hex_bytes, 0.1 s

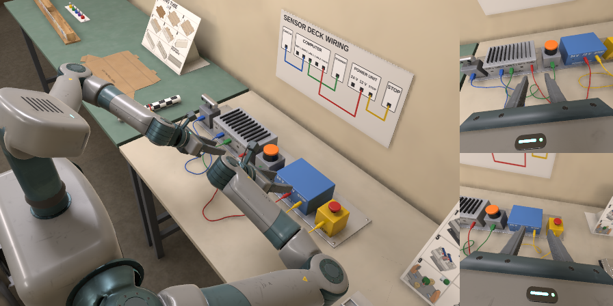R 145 877 829, 63 62 46, 59 0 -81, 60. L -49 933 1042, 63 65 43, 58 -2 -81, 45. Base. Camera 1100, 0 68 74, 100 1 0

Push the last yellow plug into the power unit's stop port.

done
